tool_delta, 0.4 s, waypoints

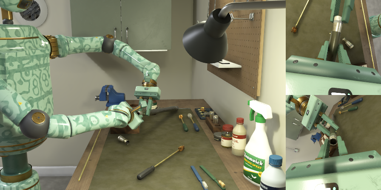R -29 345 1261, 32 22 92, 65 66 -38, 23. L -1 357 1332, -19 84 -51, -93 1 37, 28. Base. Camera 1397, 0 20 98, 100 1 0

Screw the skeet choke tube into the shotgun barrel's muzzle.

R499499500500500532514 L501500498500500502473 B500500500
